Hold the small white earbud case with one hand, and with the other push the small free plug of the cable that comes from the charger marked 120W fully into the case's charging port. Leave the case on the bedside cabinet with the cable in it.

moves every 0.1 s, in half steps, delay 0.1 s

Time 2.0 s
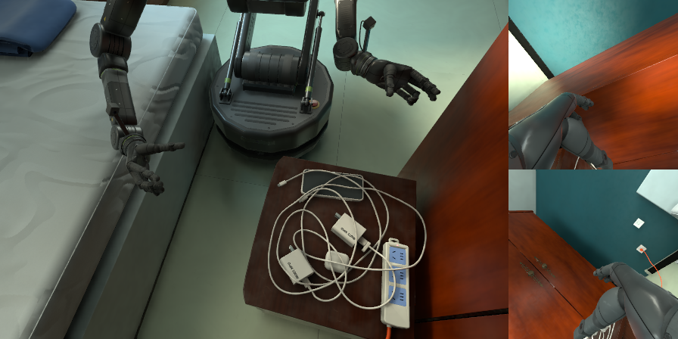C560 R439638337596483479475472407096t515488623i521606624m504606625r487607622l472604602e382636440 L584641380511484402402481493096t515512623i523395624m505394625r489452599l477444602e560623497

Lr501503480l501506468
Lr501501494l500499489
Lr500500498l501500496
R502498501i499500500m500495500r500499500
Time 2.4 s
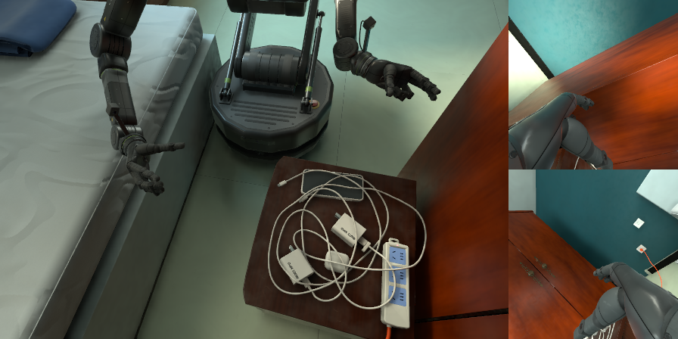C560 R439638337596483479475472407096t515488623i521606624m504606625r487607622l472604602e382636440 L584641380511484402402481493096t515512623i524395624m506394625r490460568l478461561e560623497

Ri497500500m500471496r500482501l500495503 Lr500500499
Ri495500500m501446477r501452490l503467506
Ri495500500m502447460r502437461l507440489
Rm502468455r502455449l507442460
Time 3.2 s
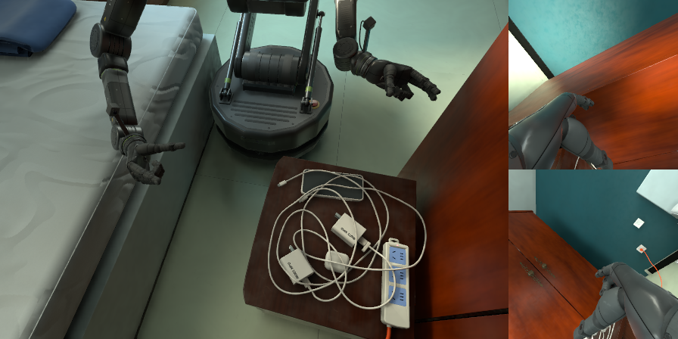C560 R439638337596483479475472407072t515488623i515605624m506544575r489540570l478539562e382636440 L584641380511484402402481493096t515512623i524395624m506394625r490460566l479461560e560623496

Rr500500498l501500498
Rr500500498l500500498
Rr500500498
Rr500500498l500500499
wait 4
L497500495501502498500
L490500485501508496500e500510492
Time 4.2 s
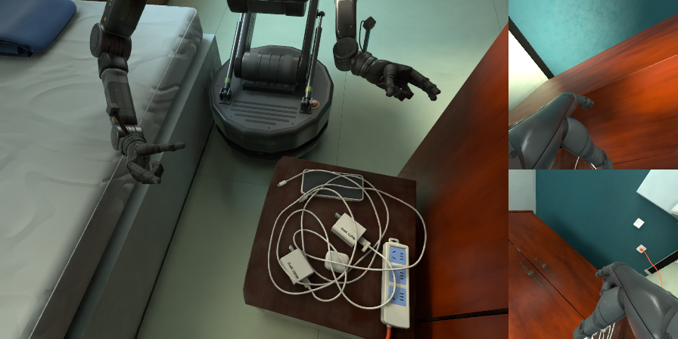C560 R439638337596483479475472407072t515488623i515605624m506544574r490540567l479539559e382636440 L584641380511484402402481493096t515512623i524395624m506394625r490460566l479461560e560623496

L479502471502514494500e496518486
L469504456501518490500e496530478
L459504442502524486500e498538470
L447506430506530481500e498542464
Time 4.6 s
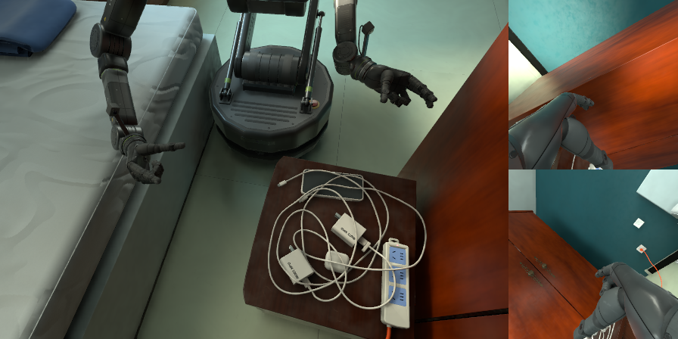C560 R439638337596483479475472407072t515488623i515605624m506544574r490540567l479539559e382636440 L579642374501485401401486501096t515512623i524395624m506394625r490460566l479461560e559626494

L436508421507534477500e496548455
L425508414508538473500e495552446
L416512409510542467500e495554438
L411514405509544461500e494556429
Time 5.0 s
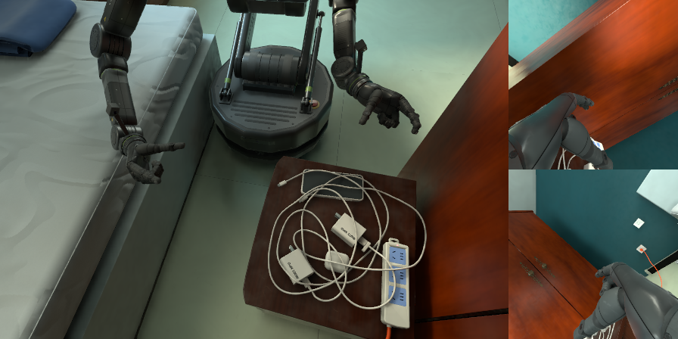C560 R439638336596483479475472407072t515488623i515605624m506544574r490540567l479539559e382636440 L564644357475490404403502525096t515512623i524395624m506394625r490460566l479461560e558637484

L408518402511544455500e492556421
L406522402514544452500e490554412
L405524404516544446500
L412528408515542442500e485544396
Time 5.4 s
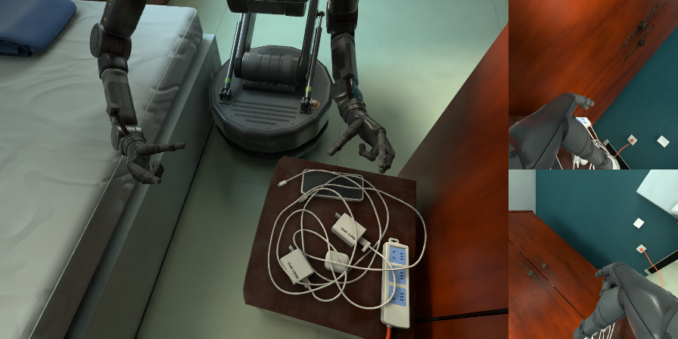C560 R440638336596483479475472407072t515488623i515605624m506544574r490540567l479539559e382636440 L543649337446510417421527555096t515512623i524395624m506394625r490460566l479461560e556649467

L424532409517540440500e486536390
L436532411520538439500e486528383
L452530415520534437500e483520380
L469526420520530437500e482512382
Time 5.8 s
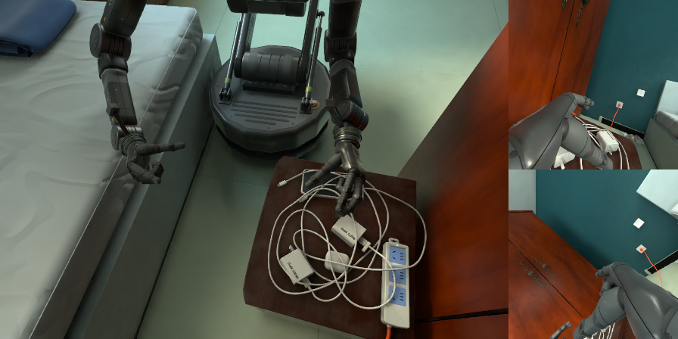C560 R439638336596483479475472407072t515488623i515605624m506544574r490540567l479539559e382636441 L525657318436545438457547577096t515512623i524395624m506394625r490460566l479461560e553656444

L484520425522528438500e481502380
L499512433523524442500e482492384
L511502441524520447500e484484391
L519494449525516451500e487478396
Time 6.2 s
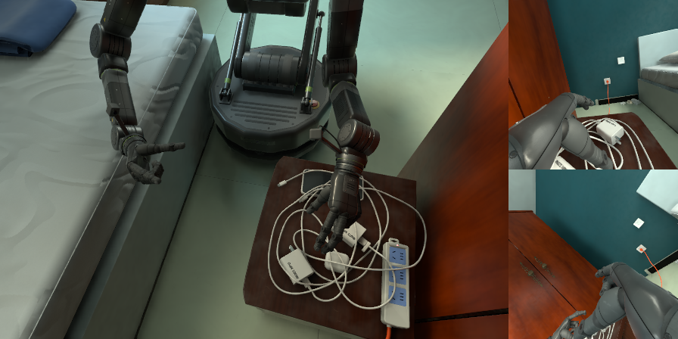C560 R439638336596483479475472407072t515488623i515605624m506544574r490540567l479539559e382636441 L521663303453578459497545589096t515512623i524395624m506394625r490460566l479461560e549657419

L527486458524512455500e486472404
L533480466524510459500e488470411
L534472475523510463500e490466420
L532470482522508469500e492466429
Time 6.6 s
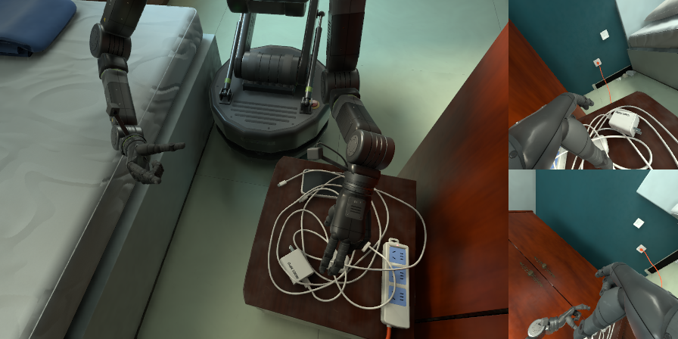C560 R439638336596483479475472407072t515488623i515605624m506544574r490540567l479539559e382636441 L527662294479595478519526595096t515512623i524395624m506394625r490460566l479461560e545652399

L529468488520506475500e493466440
L527470493518504480500e494470450
L522470496515502484500e493474458
L517478499512500489500e494480469
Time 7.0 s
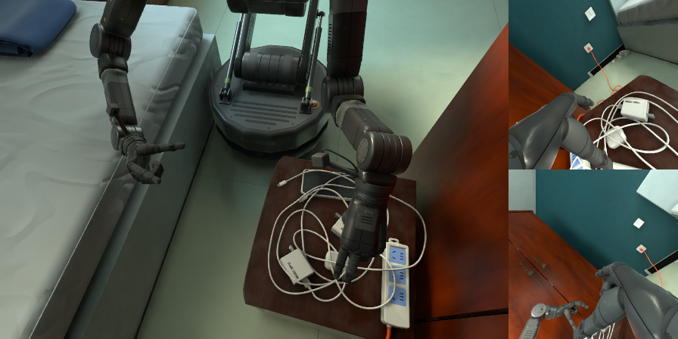C560 R439638336596483479475472407072t515488623i515605624m506544574r490540567l479539559e382636441 L534656291498600493527508596096t515512623i524395624m506394625r490460566l479461560e544645386

L511484499507500492500e497486480
L506490500e499492489
L502494501501502498500
hold
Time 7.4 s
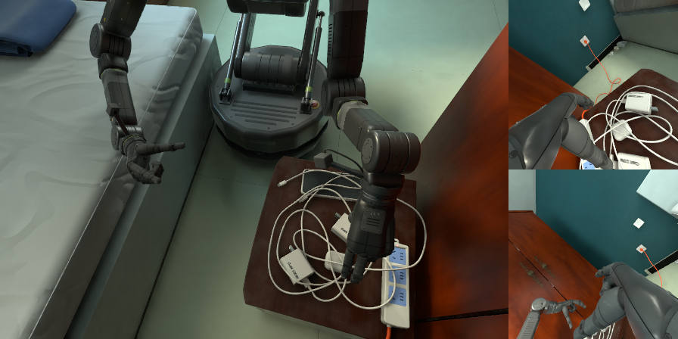C560 R439638336596483479475472407072t515488623i515605624m506544574r490540567l479539559e382636441 L537653291505600498527500596096t515512623i524395624m506394625r490460566l479461560e543642382

L499498502500500500500
hold
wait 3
R508500502500500506500t500503501i500491502 Lt500497501i500506501m500503500
R515504504500498513500t500509502i500486502 Lt500492501i500512501m500509500e515498498
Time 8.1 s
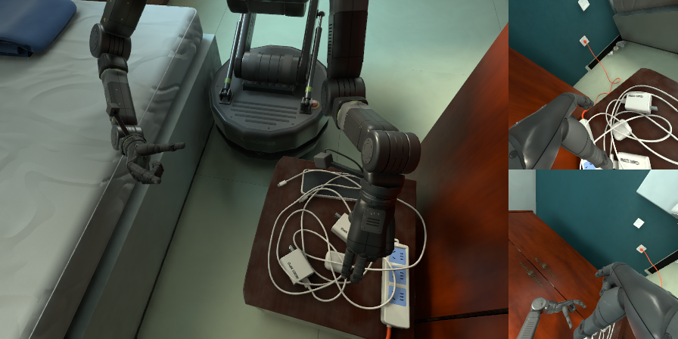C560 R440638336596483479475472407072t515488623i515605624m506544574r490540567l479539559e382636441 L537653291505600498528500596096t515512623i524395624m506394625r490460566l479461560e543642382

R527506506502498521500t500511501i500484497 L502500501t500488501i500514501m500512500
R538510507502498530500t500512501i500488493 L504502501t500489500i500512500m500512500e521500500
R544512507503498534500t500509498i500489486 L499502502t500489500i500511500m500512500e520500502
R546512507504498537500t500509493i501489486 L499502502t500488500i500511500m500512500e518500501
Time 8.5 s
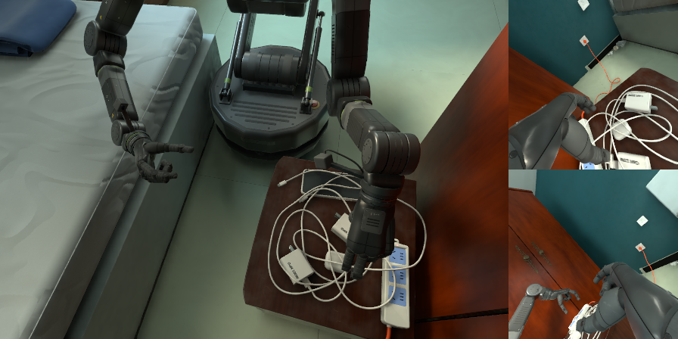C560 R446641337598501481482470406049t515501625i515586620m506544574r490540567l479539559e379633440 L537654291505600499528500596075t515499624i524411626m506407625r490460566l479461560e546642382

R546514507503496538500t500511485i501490489 L502504501t500486500i500511500m500512500e516500501
R546514507503496538500t500511484i501490495 L502506501t500488500i500512500m500512500e516500501
R548514508503496538500t501510488i501494499 L502506501t500489500i500512500m500512500e518498501
R548512508502498536500t501511494i500495500 L499506502t500490500i500506500m500512500e516498503
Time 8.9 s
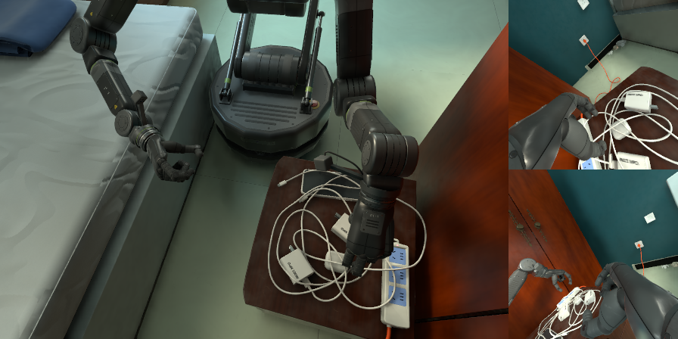C560 R456646338595528483492470405028t516515610i517572607m506544574r490540567l479539559e375627436 L537655291505600498528500596046t515485624i524425626m506422625r490460566l479461560e550642382

R548512508502498536500t501510498i500495500 L499508502t500491500i500505500m500505500e516500503
R548514508504496537500t500506500i500499500 L499510502t500497500m500505500e516500503
R548514506503496538500t500502499i501495498m500500499r500501498l500500499 L499510502t500497500
R548514506503498538500t500496500i500498500m501500500r500500499l500501500 L502508501i500503499m500503499r500500499
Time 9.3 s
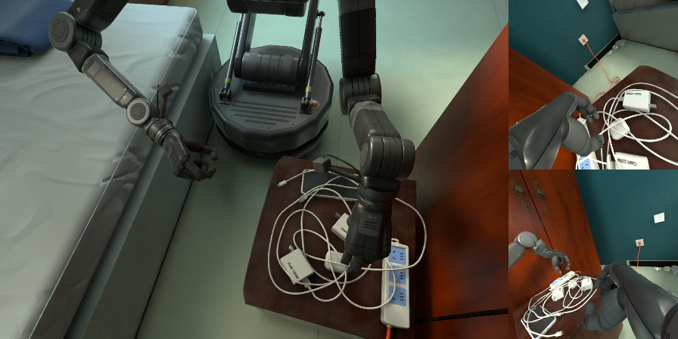C560 R466651340584552487502472404016t517525607i517568608m506544574r490540567l479539559e372617425 L537658291505600499528500596030t515476624i524432626m506431625r490460566l479461560e554642383

R550514508503498538500t500501500l500500501 L502508501t501490498i499506499m500505499r500500498l500499498
R550516508504496537500t501503500m500500501r500500501l500500501 L501510502t500498500i500501500m500501500r500499500l500499500
R550516508504496537500 L499510502i500498500m500499500
R552516509503496538500i500497499e559432413 L499510502m500497501r500500501l500500501
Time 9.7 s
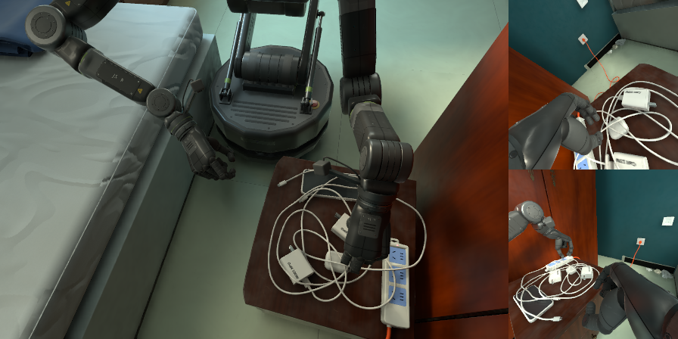C560 R476655341567573490511476403014t517526606i517566608m506543574r490540566l478539560e375602407 L537660291505600498528500596021t516471624i523435625m506435625r490460566l479460559e554643384

R552516507503496538500t501508497i502491496m500500497r500500498l501500498e573432415 L499508502i500498500
R552516507503496538500t500501500i500499500m500500499r500500499l501500500e583438422 L501508502
R552516507503496538500t500500501i500503501m500500501r500500501e592444429 L500506500
R550516508503498538500i499505502m500500502r500500501l500500501e598452437 L500508500
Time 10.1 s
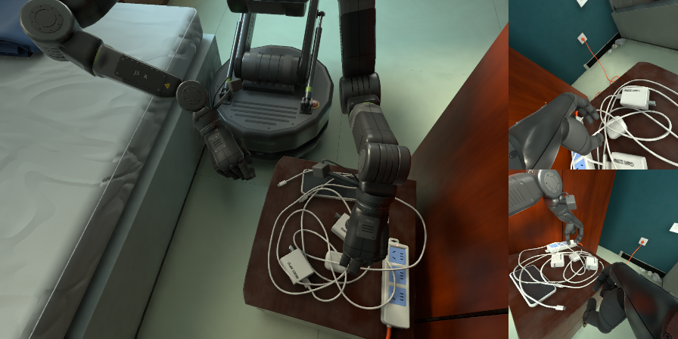C560 R486660342545589494519484403007t518530605i518562606m506543573r490540565l479539559e389589390 L537663291505600498528500596026t515473624i524433625m506432626r490460566l478461560e554643385

R550516508501498538500e598466449 L499506502
R552518507501496538500e599484462 L499504502
R552518507502496536500e596500472 L499502502
R550524508503498534500e589518480 L499504502
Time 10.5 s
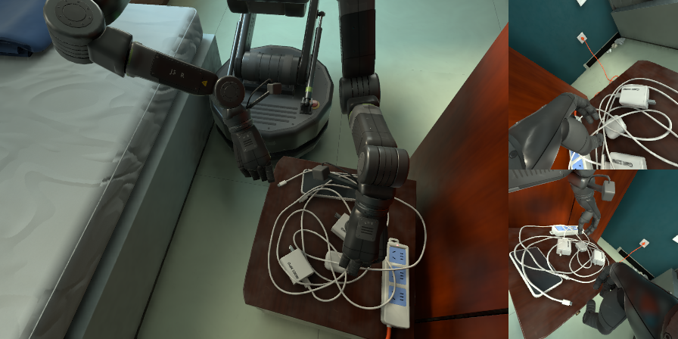C560 R496665343519598497525492403011t518528607i518565607m506543574r490540566l479539560e409582378 L537664291505600498528500596026t515473624i524432625m506432626r490460566l478461560e554644386

R538538507502498528500e567546492 L499504502
R527548506503498520500e543568502
R512546503502500509500e518568509 L498500501
R503538503499500504500e507550510
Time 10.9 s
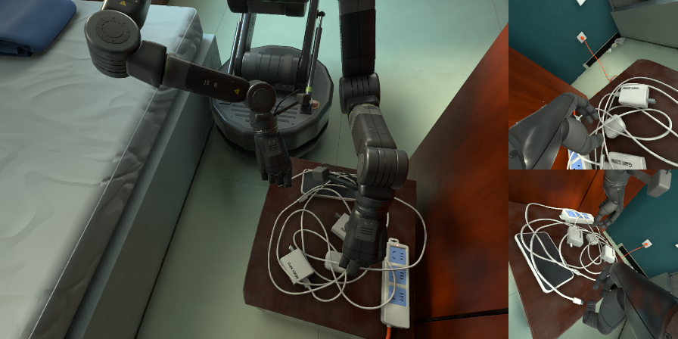C560 R503674344501600500527500404011t518528607i518565607m506543574r490540566l479539560e423590376 L537666291505600498528500596026t515473624i524432625m506432626r490460566l478461560e554644386

R500518500 L499496502
R499506502
hold
hold
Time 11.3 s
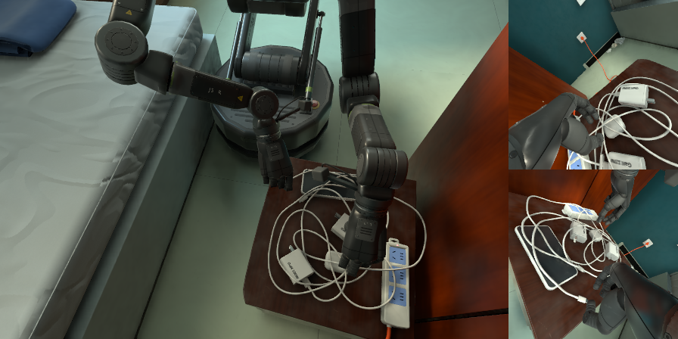C560 R503678344500600500527500404011t518528607i518565607m506543574r490540566l479539560e425596377 L537666291505600498528500596026t515473624i524432625m506432626r490460566l478461560e554644386

hold
hold
R499494502 L499494502
hold
L498494501
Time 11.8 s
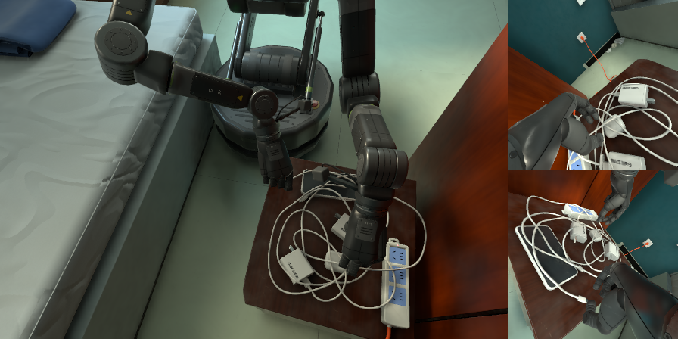C560 R503677344500600500527500404011t518528607i518565607m506543574r490540566l479539560e424596377 L537666291505600498528500596026t515473624i524432625m506432626r490460566l478461560e554644386

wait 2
L499496502
R499500502500498500500 L499498504
R501506502500492500500 L498502506499500498500
R503514503500486500500 L498506508497498495500
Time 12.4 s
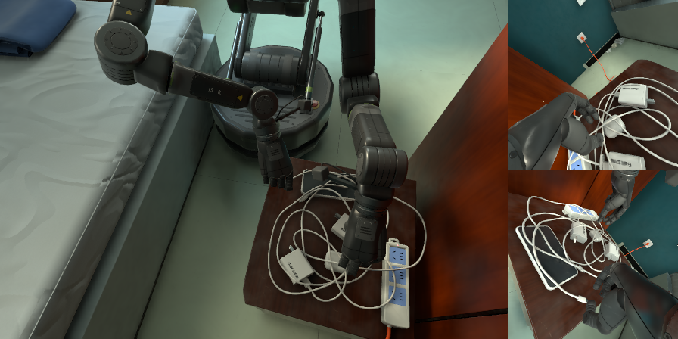C560 R503678344500600500528500404011t518528607i518565607m506543574r490540566l479539560e424596377 L537666291505600498528500596026t515473624i524432625m506432626r490460566l478461560e554644386

R505524504500480500500 L495510511496498493500
R507528506500478500500e494528507 L494514513495498490500
R505528506500484500500e493534510 L494518515495498488500
R501524502501490498500e495530509 L493520517495498488500
